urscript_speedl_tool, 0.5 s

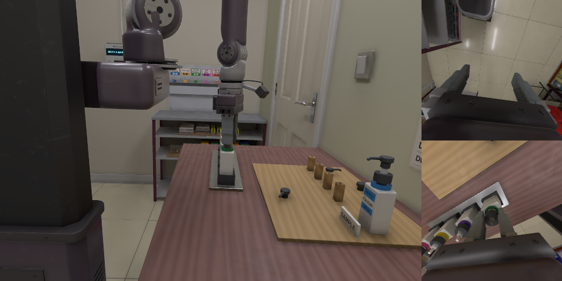R 58 174 700, 2 100 0, -36 0 -93, 30. L -567 37 990, 0 100 0, -100 0 -1, 94. Base. Camera 310, 1 25 97, 100 -4 0

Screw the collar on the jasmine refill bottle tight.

speedl(in_tool([-0.001, 0.004, 0.001, -0.01, 0.00, 2.16]), a=5) # right
rq_move(251) # right
speedl(in_tool([0.000, 0.001, 0.000, 0.00, 0.00, 0.00]), a=5) # left
rq_move(0) # left
set_base([0.000, 0.000, 0.000])
